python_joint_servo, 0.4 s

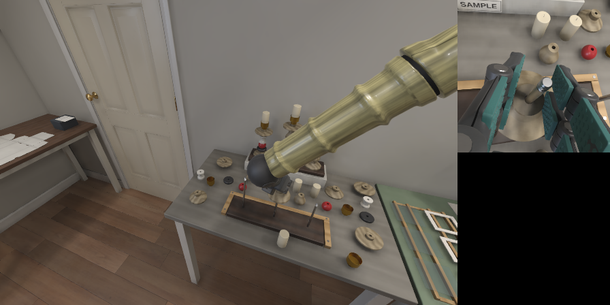R joints 137 11 42 128 -106 -66 -42, 654 -55 209, 61 -31 -73, -45 -89 1, 30. Torso joints 609. Base. Camera 136 20 694, 79 19 -58, 23 -97 0
arm.servo_j([2.395, 0.190, 0.732, 2.239, -1.851, -1.143, -0.733])
arm.gripper.move(0.030)
torso.move(0.609)
base.move(0.000, 0.000, 0.000)

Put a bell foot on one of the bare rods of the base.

arm.servo_j([2.231, 0.125, 0.664, 2.220, -2.021, -1.150, -0.562])
arm.gripper.move(0.000)
torso.move(0.610)
